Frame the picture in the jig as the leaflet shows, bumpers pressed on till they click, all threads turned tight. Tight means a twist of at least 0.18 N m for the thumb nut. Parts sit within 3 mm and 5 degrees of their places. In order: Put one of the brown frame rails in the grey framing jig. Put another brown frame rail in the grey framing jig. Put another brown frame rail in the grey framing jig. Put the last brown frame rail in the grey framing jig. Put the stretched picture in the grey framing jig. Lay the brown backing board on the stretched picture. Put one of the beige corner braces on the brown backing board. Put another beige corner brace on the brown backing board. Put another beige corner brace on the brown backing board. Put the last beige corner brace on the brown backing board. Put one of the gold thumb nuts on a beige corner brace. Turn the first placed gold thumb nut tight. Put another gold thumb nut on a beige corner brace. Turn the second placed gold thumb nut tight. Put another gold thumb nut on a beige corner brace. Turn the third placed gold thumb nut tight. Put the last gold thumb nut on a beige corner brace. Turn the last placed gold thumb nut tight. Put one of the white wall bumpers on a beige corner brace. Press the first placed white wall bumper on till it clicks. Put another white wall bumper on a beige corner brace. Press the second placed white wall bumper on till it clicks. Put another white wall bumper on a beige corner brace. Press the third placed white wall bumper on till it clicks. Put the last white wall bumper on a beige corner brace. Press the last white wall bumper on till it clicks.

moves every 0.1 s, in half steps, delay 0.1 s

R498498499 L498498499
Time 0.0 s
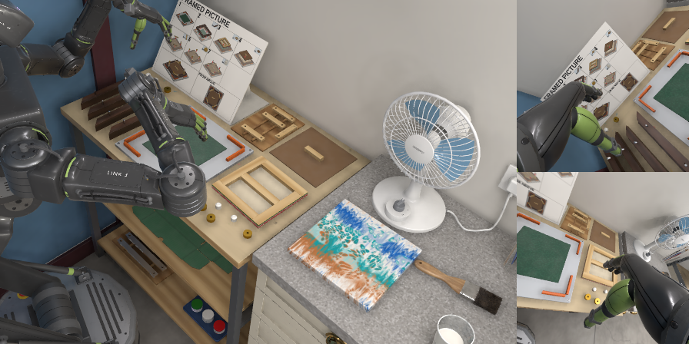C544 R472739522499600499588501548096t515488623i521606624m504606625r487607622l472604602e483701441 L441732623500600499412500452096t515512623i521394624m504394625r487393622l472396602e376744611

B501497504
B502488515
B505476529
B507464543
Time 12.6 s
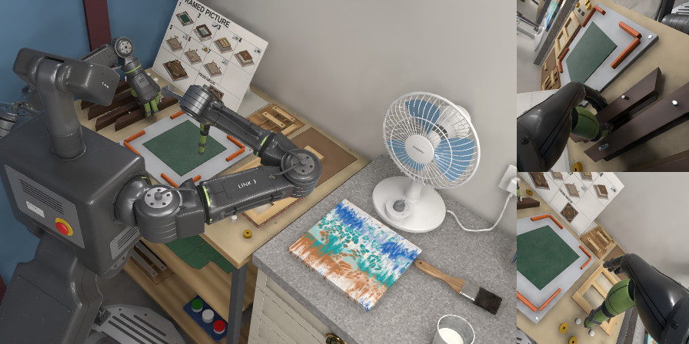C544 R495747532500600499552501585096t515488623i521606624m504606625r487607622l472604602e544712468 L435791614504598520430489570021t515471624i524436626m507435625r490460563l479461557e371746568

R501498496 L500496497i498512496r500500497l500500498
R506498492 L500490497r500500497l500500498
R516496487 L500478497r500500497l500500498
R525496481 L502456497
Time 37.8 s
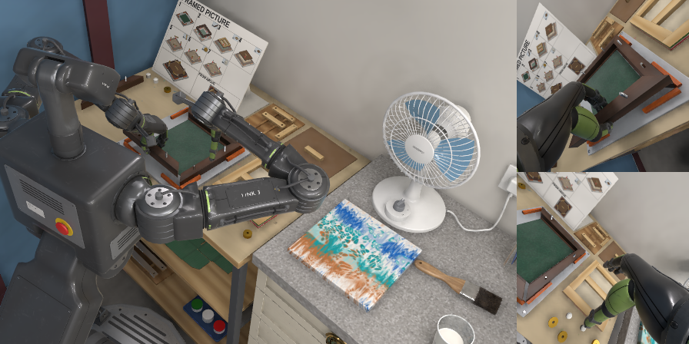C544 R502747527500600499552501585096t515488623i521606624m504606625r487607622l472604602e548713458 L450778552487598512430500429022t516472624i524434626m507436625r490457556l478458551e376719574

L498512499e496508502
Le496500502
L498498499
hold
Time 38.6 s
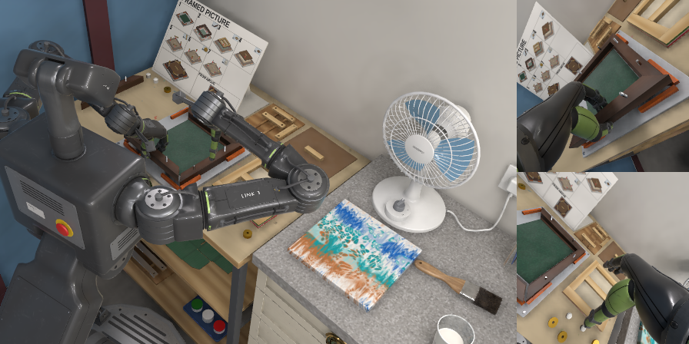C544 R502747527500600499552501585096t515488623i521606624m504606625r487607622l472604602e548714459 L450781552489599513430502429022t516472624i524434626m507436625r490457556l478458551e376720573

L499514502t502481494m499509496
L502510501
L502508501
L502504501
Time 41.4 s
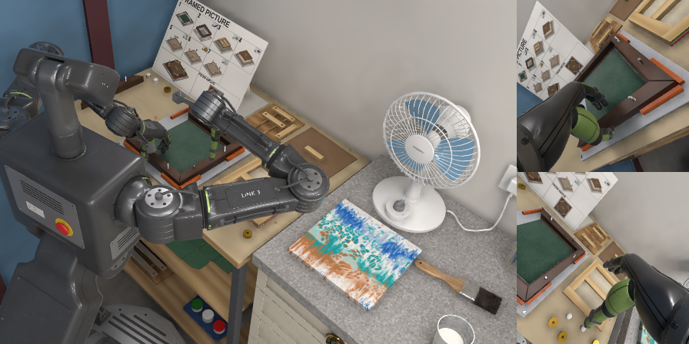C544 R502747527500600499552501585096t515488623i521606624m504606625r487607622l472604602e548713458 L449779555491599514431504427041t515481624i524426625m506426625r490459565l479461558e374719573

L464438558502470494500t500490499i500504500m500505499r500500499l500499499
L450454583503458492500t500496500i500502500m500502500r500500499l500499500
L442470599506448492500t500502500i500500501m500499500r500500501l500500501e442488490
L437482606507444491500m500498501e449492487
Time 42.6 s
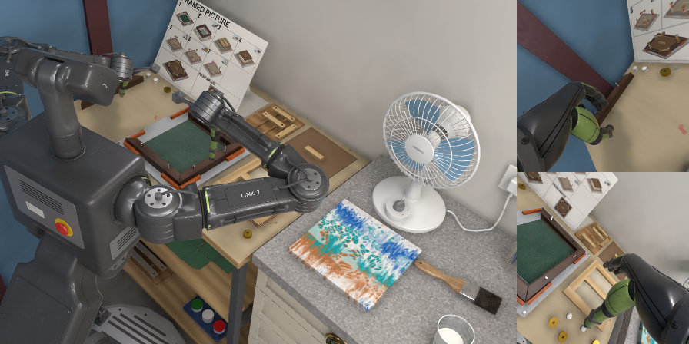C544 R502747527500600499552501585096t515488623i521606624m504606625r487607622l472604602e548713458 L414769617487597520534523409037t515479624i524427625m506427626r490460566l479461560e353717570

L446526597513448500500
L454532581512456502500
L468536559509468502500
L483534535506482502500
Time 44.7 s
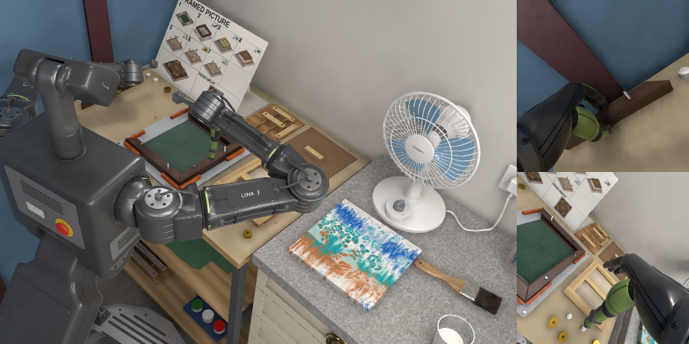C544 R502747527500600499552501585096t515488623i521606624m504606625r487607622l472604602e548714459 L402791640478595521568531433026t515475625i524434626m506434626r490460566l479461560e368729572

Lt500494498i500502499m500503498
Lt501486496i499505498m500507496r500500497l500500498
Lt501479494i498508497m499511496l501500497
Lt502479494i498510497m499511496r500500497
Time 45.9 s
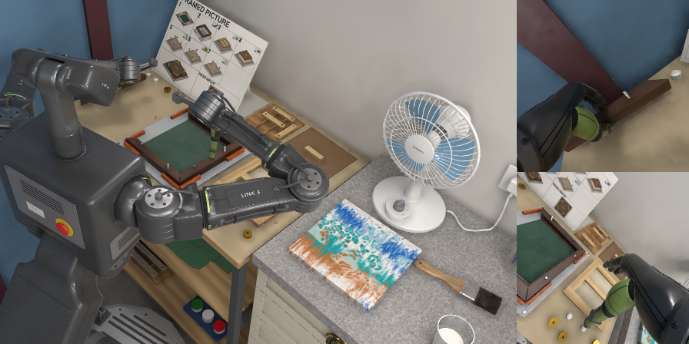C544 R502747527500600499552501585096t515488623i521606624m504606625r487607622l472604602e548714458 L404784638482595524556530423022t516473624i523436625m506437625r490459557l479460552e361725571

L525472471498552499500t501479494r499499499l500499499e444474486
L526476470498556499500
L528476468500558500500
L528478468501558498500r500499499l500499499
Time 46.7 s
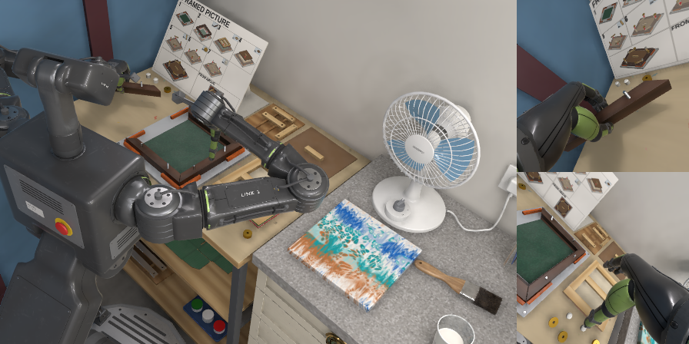C544 R502747527500600499552501585096t515488623i521606624m504606625r487607622l472604602e548713458 L416776626504595530484530406022t516473625i523436625m506437625r490458556l478458551e340720564

L530480472500558497500e465484480
L528484471500558500500e474488484
Re500502500 L528484471500558500500e483486489
L527484473498558499500
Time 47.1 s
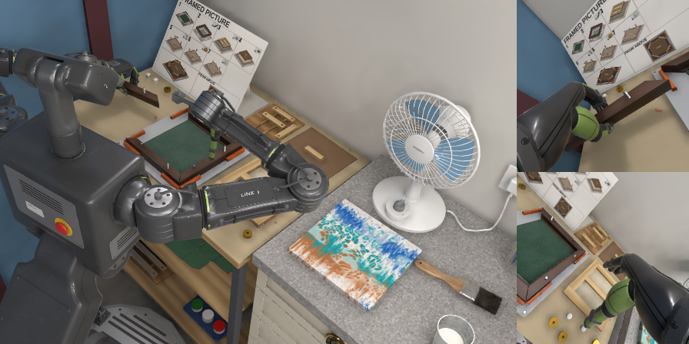C544 R502746527500600499552501585096t515488623i521606624m504606625r487607622l472604602e548713458 L423773620517596525445530422022t516473625i523436625m506437625r490458556l478458551e332717559

L523486477498550499500
L521486481500542497500
L521488481501538498500t500479494r500499500
L519488482500538500500
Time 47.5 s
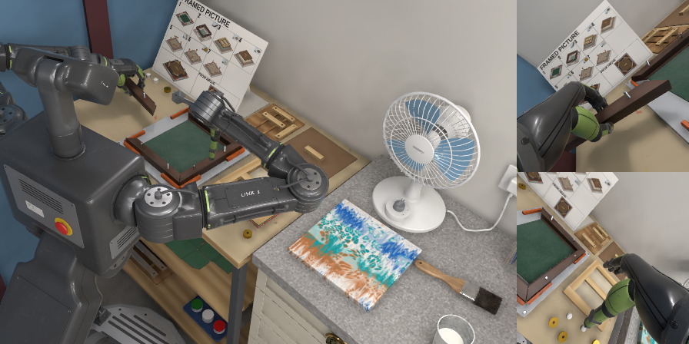C544 R502747527500600499552501585096t515488623i521606624m504606625r487607622l472604602e548714459 L428770614525595516420530448022t515473625i523436625m506437625r490457556l478458551e332712559

L521490483500538500500
Re500498500 L521490481500538500500e511530509
Re500500500 L523490477500546500500e518542512
L527490473500554500500
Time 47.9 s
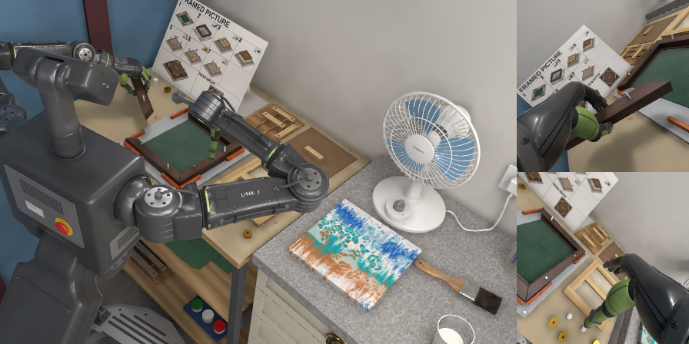C544 R502747527500600499552501585096t515488623i521606624m504606625r487607622l472604602e548713459 L432769611528596509409530470022t515473625i523436625m506436625r490457556l478458551e334715560

L531490471501558498500
L534494471501560498500
L532498472500560500500
L532502472500558500500
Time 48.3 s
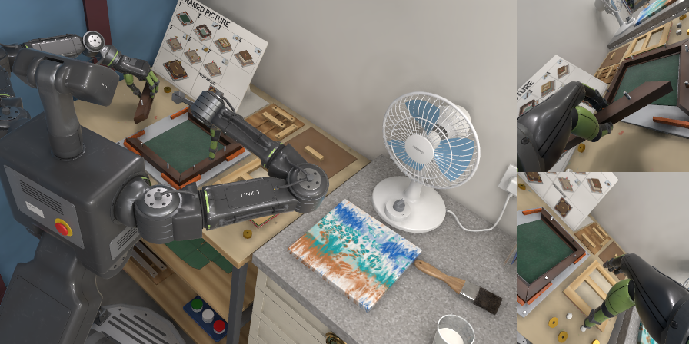C544 R502746527500600499552501585096t515488623i521606624m504606625r487607622l472604602e548713459 L440768604530595494406530516022t515473625i523436625m506436625r490457556l478458551e345722567

L532504472500558500500e580512528
L532506472500556500500e587510526
L528512474500552500500e585506522
L524522476500546500500
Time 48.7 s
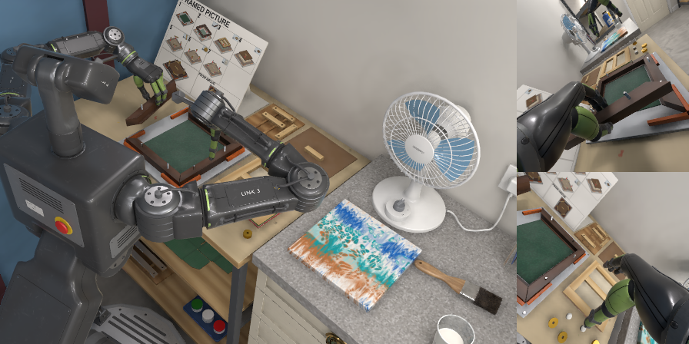C544 R502747527500600499552501585096t515488623i521606624m504606625r487607622l472604602e548713458 L446771598525595482421531553022t515473625i523436625m506436625r490457556l478458551e363725572

L518528481500534500500
L513536487500522500500
L505536494500510500500
L500526497
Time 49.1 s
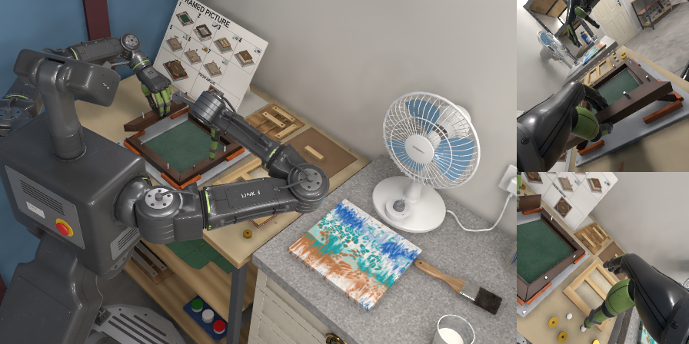C544 R502747527500600499552501585096t515488623i521606624m504606625r487607622l472604602e548714459 L449778595522595477432532567022t515473625i523436625m506436625r490457556l478458551e373729573

L497514498
hold
hold
hold
L502498497503500505500
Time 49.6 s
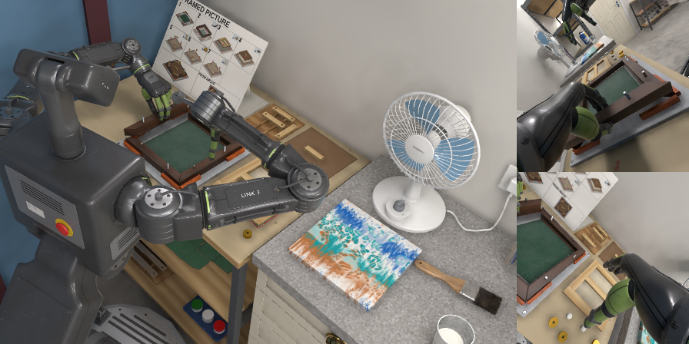C544 R502747527500600499552501585096t515488623i521606624m504606625r487607622l472604602e548714459 L449780595522595477432532567022t515473625i523436625m506436625r490457556l478458551e373730572

L504500495507500508500
L503500492508500509500
L502500494507500508500
L502506494503500505500
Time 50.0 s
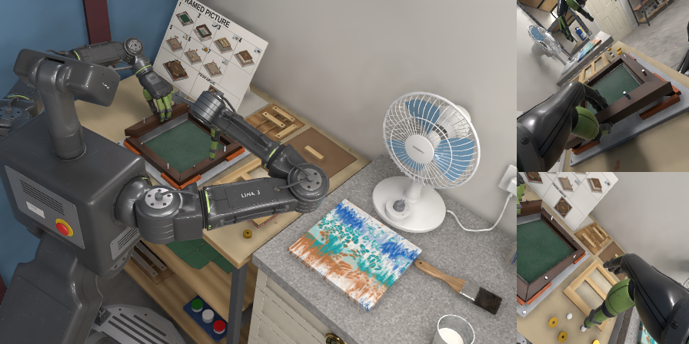C544 R502747527500600499552501585096t515488623i521606624m504606625r487607622l472604602e548714459 L449781595517597481431526568022t515473625i523436625m506436625r490457556l478458551e373729573

L501510496
L501510496
L502508494
L502504494t502479493i500508497m499508497
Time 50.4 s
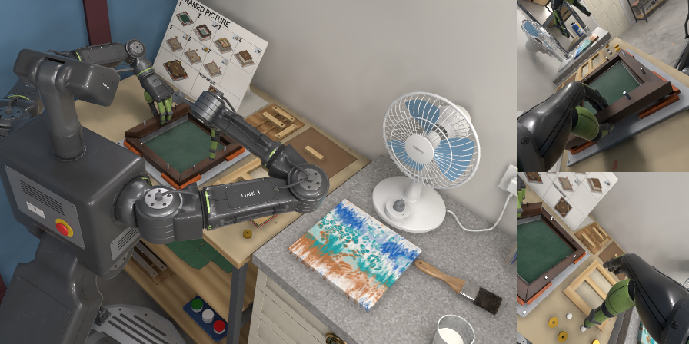C544 R502747527500600499552501585096t515488623i521606624m504606625r487607622l472604602e548714459 L450783594515597483430523568022t515473625i523436625m506436625r490457556l478458551e374729573

L501500496
L501500496
L500504497
L500508497
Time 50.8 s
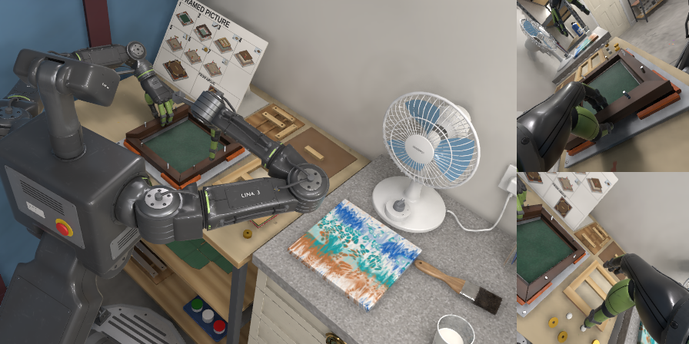C544 R502747527500600499552501585096t515488623i521606624m504606625r487607622l472604602e548714459 L450784594515597483430523568022t515473624i524436625m506436625r490457556l478458551e374730572

L498512499
L498512499
L500510497
L500504497
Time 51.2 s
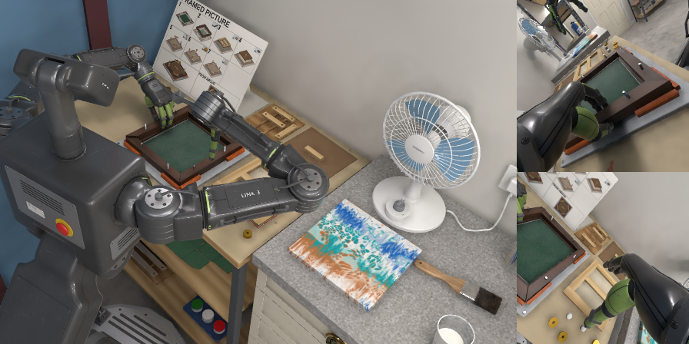C544 R502747527500600499552501585096t515488623i521606624m504606625r487607622l472604602e548714459 L450787594515597482430523568022t515472624i524436625m506436625r490457556l478458551e375731572

hold
hold
Lt501484496i499507499m500507498
Lt500495499i500502500m500502500
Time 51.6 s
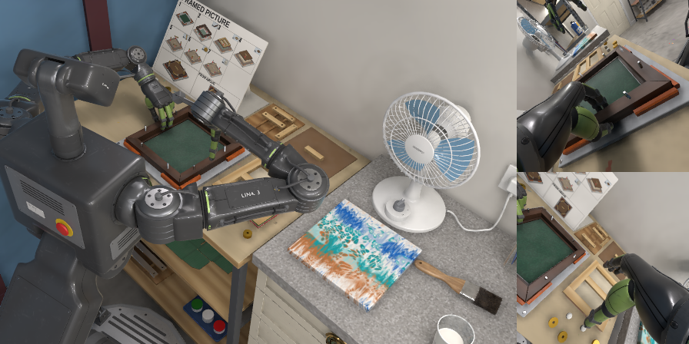C544 R502747527500600499552501585096t515488623i521606624m504606625r487607622l472604602e548714459 L450788594515597483430523568022t515472624i524436625m506436625r490457556l478458551e375732572

Lt500501500i500499500m500499500
Lt500503500i500497500m500497500
Lt500504500i500495500m500495500
Lt500508500i500491500m500491500r500502503l501502503
Lt500506500i500494500l501503504
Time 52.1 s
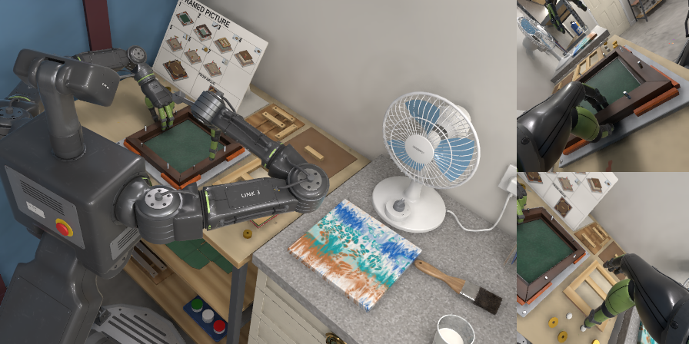C544 R502747527500600499552501585096t515488623i521606624m504606625r487607622l472604602e548714459 L450788594515597483430523568031t515477625i524431625m506431626r490457556l478458551e375732572

Lt500503500i499496500r500502507l500501504
Lm500499500r500500504l500501502
Lr500500503l500500502
Ri501500500r500489501l500498501 Lr500500502
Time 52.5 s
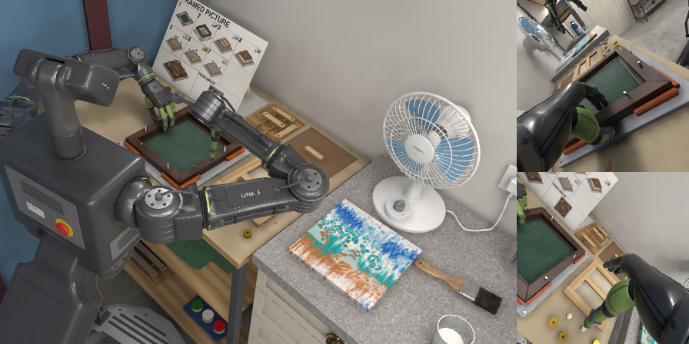C544 R502747527500600499552501585096t515488623i521606624m504606625r487607622l472604602e548714459 L450788594515597483430523568041t515481625i524426625m506425626r490459562l478460555e375732572

Ri502500500m501500500r500458494l502476507 Lr500500502l500500502
Ri502500500m502500500r502437467l506446496 L500496497r500500502
Rm502500500r503450448l507440468 Lr500500502l500500502
Rl505463455
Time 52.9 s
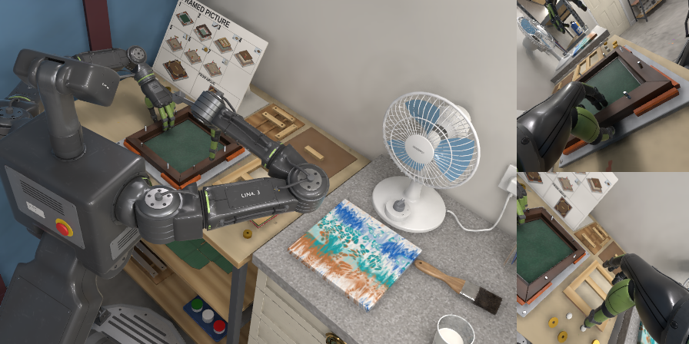C544 R502747527500600499552501585096t515488623i523605624m505606625r488561613l474575609e548714459 L450788594515597482430523568041t515481625i523426625m506425626r490459564l478460557e375732572

Rl501490465 Lr500501501l501500501
Rl500500486 Ll501500501
Rt500501500i500499500m500499500r500501495l500501494
R501502498t500512501i500485501m500488500 L498488499e503486502
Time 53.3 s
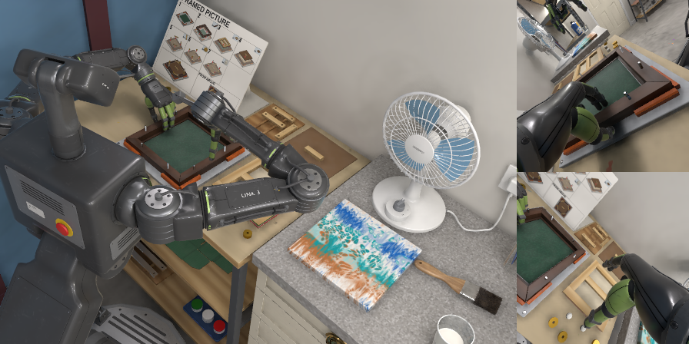C544 R502747527500600499552501585096t515488623i523606624m506606625r490539571l478538563e548714459 L450788594515597483430523568041t515481625i523426625m506425626r490460566l479460559e375732572

R507506501502502501500 L498472499e500482503
R517516501502506501500t500514501i501487500m500488500 L494450495500498500500l500501500e483476502
R524526501500508500500t500512500i501489500m500488500 L483432492502492501500
R530532504500508500500t500513500i500488500m500488500 L462424487503482502500
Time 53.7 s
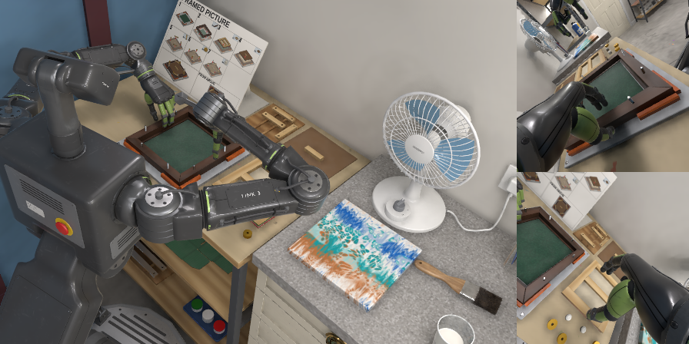C544 R504748527499600500554501584076t515501624i523590625m506594625r490540566l479539560e548715457 L450782594515597483430523568041t515481625i523426625m506425626r490460566l479461559e373728573

R533536503501510498500t500513500i500488500m500488500 L435430479502472504500
R535540505501510498500t500512500i500490500m500488500 L408446471503460505500
R535542505500510500500t500509500i500495500m500493500e504516482 L391464464503452505500e349470439
R533542506500510500500t500502500i500497500m500495500e502514484 L381476460502448507500e350476422
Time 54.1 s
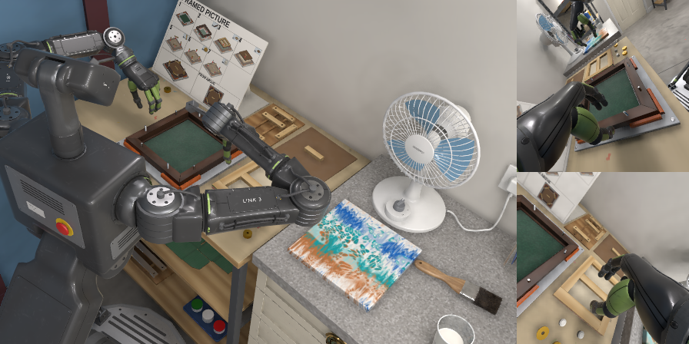C544 R512758529499600500560501580042t515518625i524574625m506576625r490540566l479539560e549720452 L434768589515598490414518548041t515481625i523426625m506425626r490460566l479461559e341719565

R536542506501512498500t500498500m500499500 L381482460502446507500e365486406
R536544506500510500500t500506499i499495499m500495499r500500499l500500499 L381484460501446508500e378492393
R535544505500510500500t500501500i500499500m500499500r500500499l501500500 L381490460500446510500
R535546505501510498500t500508499i500496500m500496499l500500499 L380494461500444510500
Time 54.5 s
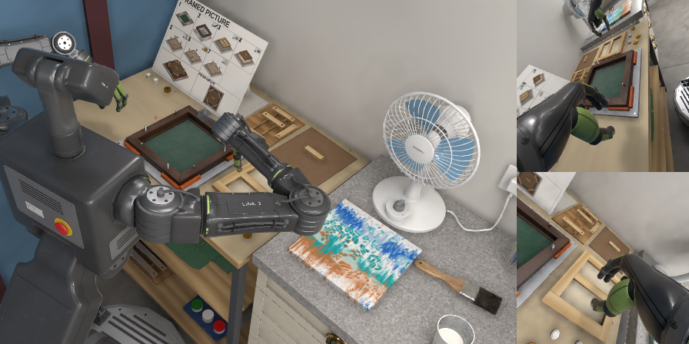C544 R518766530499600499565501576038t515520624i524571625m506573625r490540566l479539559e550723450 L411764583513599497402513515041t515481625i523426625m506425626r490460566l479461559e320717548

R533546503501510498500t500499500i500502500m500501500r500500501l500500501 L382498462498444509500
R530542504500508500500i500502500 L382502462498446509500e440504366
R528538504500508500500e498512499 L382504462498446509500e456506363
R523530503 L389508463495448509500e472504368
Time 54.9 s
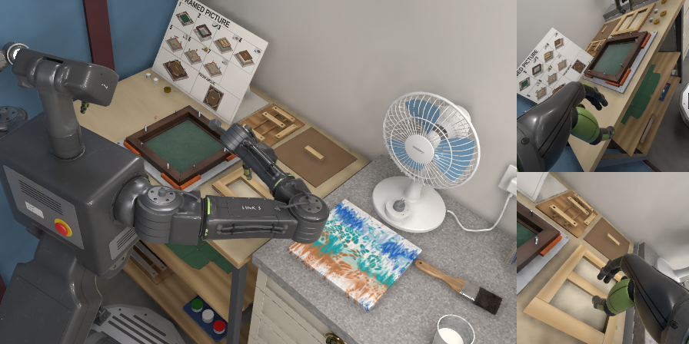C544 R526778531499600499571501570035t515522624i524572625m506572625r490540566l479539560e549728448 L381765574506600501405506469041t515481625i523426625m506425626r490460566l479461559e300718512

R514518501503504500500 L401510467495454509500e484494388
R510512500 L420510475497464508500
R504504501500502500500 L446506485499476504500
L471502492499486502500
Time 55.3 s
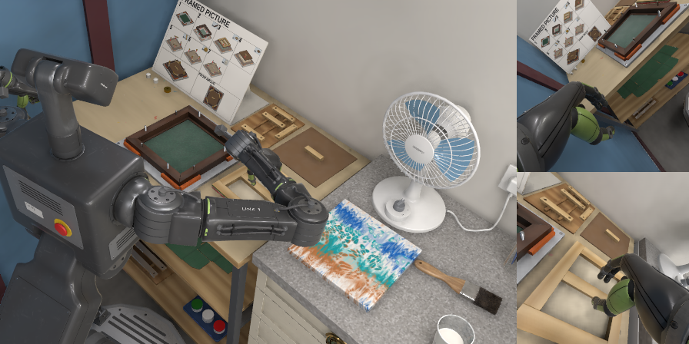C544 R529781532500600500573500568036t515522624i524572625m506573625r490540567l479539560e549729448 L362766569501600500418501443041t515481625i523426625m506425626r490460566l479461559e298717495

hold
L500500500499500502500
hold
L501498498
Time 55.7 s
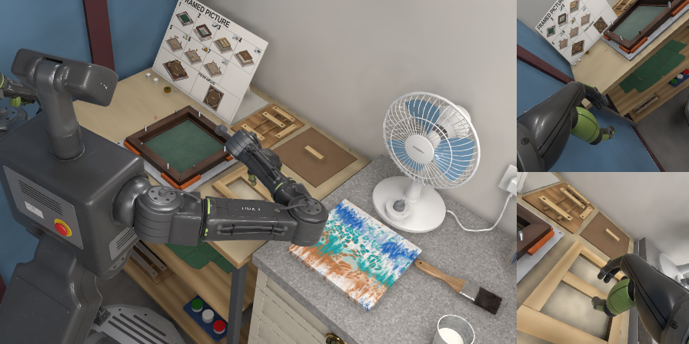C544 R529782532500600500573500568036t515522624i524572625m506573625r490540567l479539560e549729448 L358767568500600499422500438041t515481625i523426625m506425626r490460566l479461559e298716491

hold
R501500498
R504500498
hold
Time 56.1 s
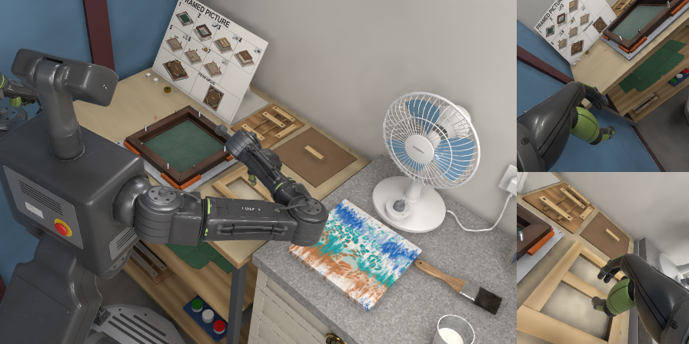C544 R529782532500600500573500568036t515522624i524572625m506573625r490540567l479539560e549729448 L358767568500600499422500438041t515481625i523426625m506425626r490460566l479461559e298716491

hold
hold
R501510498
R502522501
R502532501
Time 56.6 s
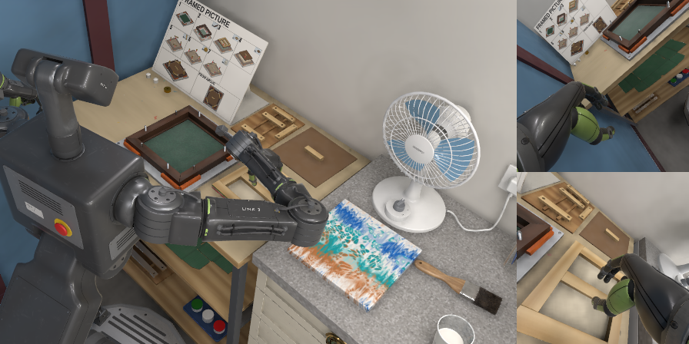C544 R529782532500600500573500568036t515522624i524572625m506573625r490540567l479539560e549729448 L358767568500600499422500438041t515481625i523426625m506425626r490460566l479461559e298716491

R500538500
R501532498500498500500
R501522498t500504500i500496500m500496500
R501512498
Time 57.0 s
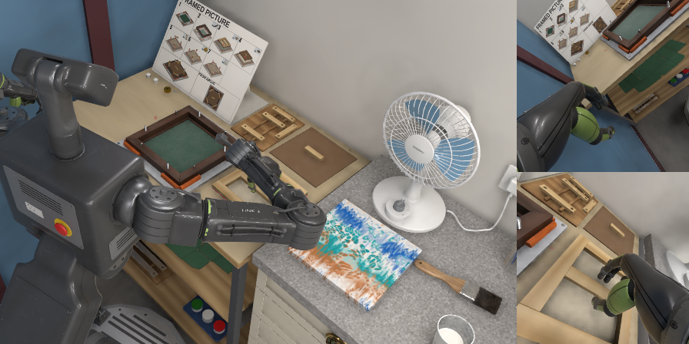C544 R529790532500600500573501569035t515522624i524572625m506573625r490540567l479539560e548733448 L358767568500600499422500438041t515481625i523426625m506425626r490460566l479461559e298716491

R501506498t500504500i500496500m500496500
R503502500t500503500i500496500m500496500
Rt500503500i500496500m500496500
Rt500503500i500496500m500496500
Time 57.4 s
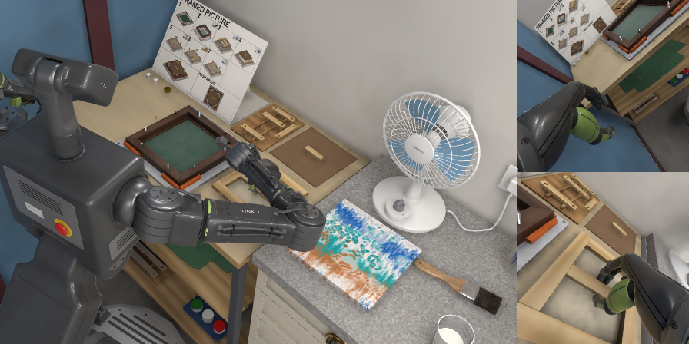C544 R529792532500600500573501569026t515526624i524567625m506568625r490540567l479539560e548733448 L358767568500600499422500438041t515481625i523426625m506425626r490460566l479461559e298716491

Rt500503500i500495500m500496500
Rt500499500i500499500m500501500
Rt500508498i499496499m500497499r500500498l500500499
Rt501519494i499492497m500493497r500500497l501500497
Rt502525491i498488496m500489495r500500497
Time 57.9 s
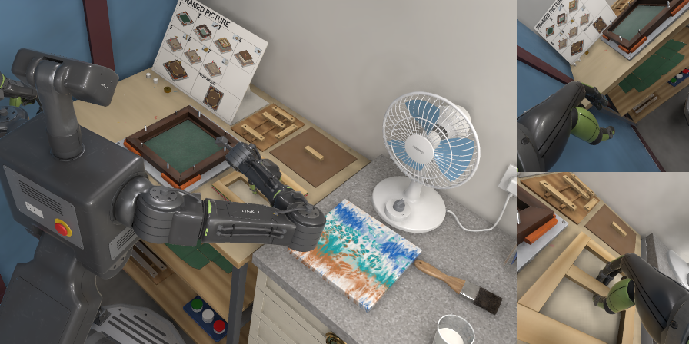C544 R530792532500600500573501569022t515528624i524564626m506565625r490540566l478539560e548733448 L358767568500600499422500438041t515481625i523426625m506425626r490460566l479461559e298716491

R500498500r500500497l501500497
R500492500i498487496m499489496r500500497
R499480502r500500497l500500498
R492460507r500500497l500500498
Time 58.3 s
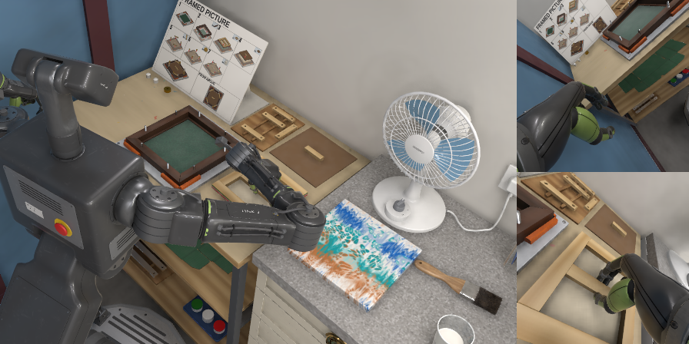C544 R529791532500600500573501569018t515530623i523564625m506564625r490540562l479539556e548733448 L359767568500600499422500438041t515481625i523426625m506425626r490460566l479461559e298716491

R480440512r500500497l500501498
R464424523
R450418534r500501498l500501498e493466561
R436428546499498502500
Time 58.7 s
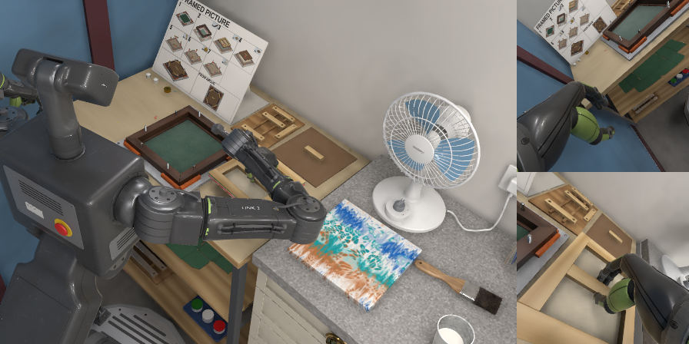C544 R525780535500600500573500569018t515530624i523564625m506564625r491540559l479540554e548730453 L359767568500600499422500438041t515481625i523426625m506425626r490460566l479461559e298716491

R423444552
R413464558500498500500r499501499l500501499
R407482562500498500500
R404494567e438498601
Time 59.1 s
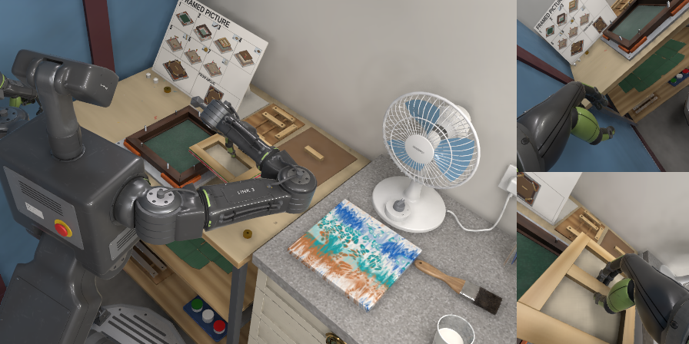C544 R507768548500600499572501570018t515530624i523564625m506564625r490541557l478541552e540725477 L358767568500600499422499438041t515481625i523426625m506425626r490460566l479461559e298717491

R404500567502498501500r500501499l500500499e430498595
R403506564502496501500e427498585
R406512561
R414518557
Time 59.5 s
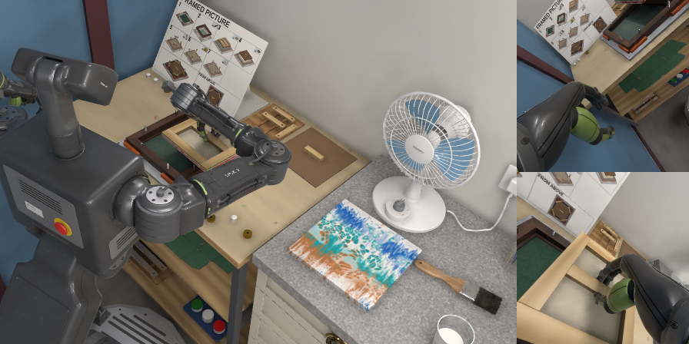C544 R486769563499600499570501571018t515530624i523564625m506564625r490542556l478541551e524726496 L358767568500600499422499438041t515481625i523426625m506425626r490460566l479461559e298717491

R426528548
R447538535500498500500
R468540521
R487534507
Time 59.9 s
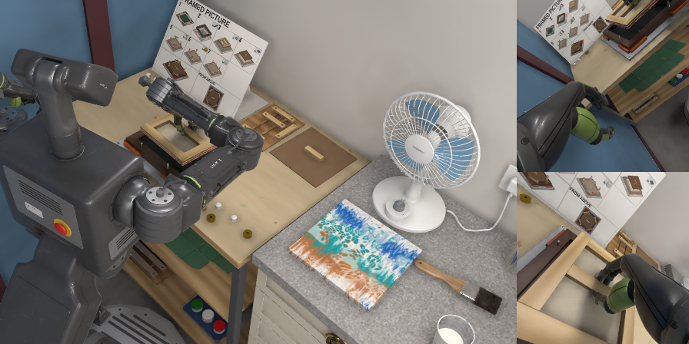C544 R472775572500600498570501571018t515530624i523564625m506564625r490542556l478541551e513729504 L358767568500600499422499438041t515481625i523426625m506425626r490460566l479461559e298717491

R498524499
R502512497
R501502498502500501500
hold
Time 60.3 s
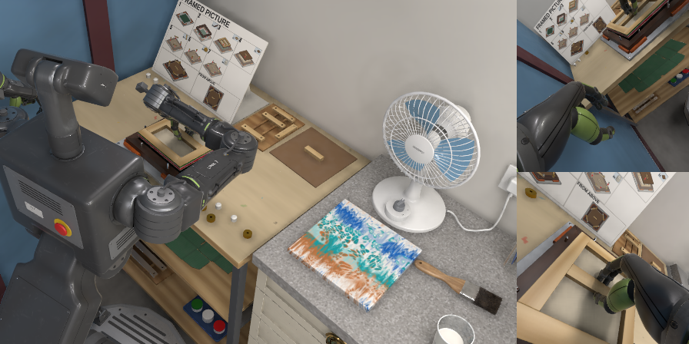C544 R470781573499600499570501572018t515530624i523564625m506564625r490542556l478541551e511732504 L359767568500600499422499438041t515481625i523426625m506425626r490460566l479461559e298716491

hold
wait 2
R502496497
hold
R502496497
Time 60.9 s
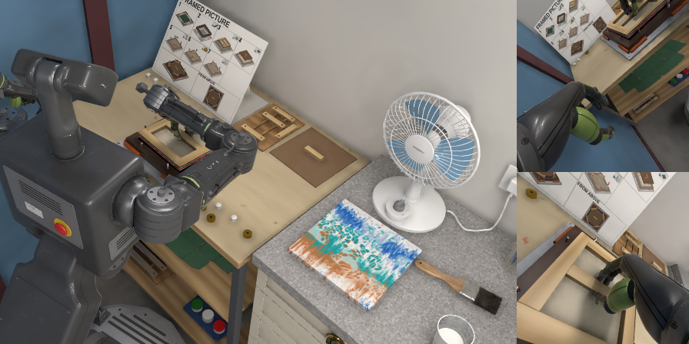C544 R470781573499600499570501572018t515530624i523564625m506564625r490542556l478541551e511732504 L358767568500600499422499438041t515481625i523426625m506425626r490460566l479461559e298717491

hold
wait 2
R498498499502500497500
R498498499504498495500
R500500497
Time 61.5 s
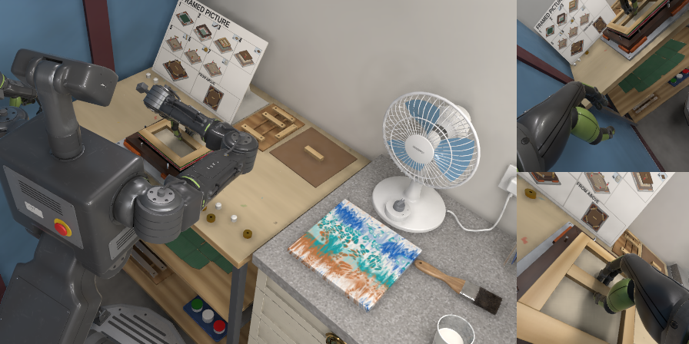C544 R470781574500600500570499572018t515530624i523564625m506564625r490542556l478541551e511732504 L358767568500600499422499438041t515481625i523426625m506425626r490460566l479461559e298717491

R501502498501500498500
R501506498e495496503
R501508498
R501510498
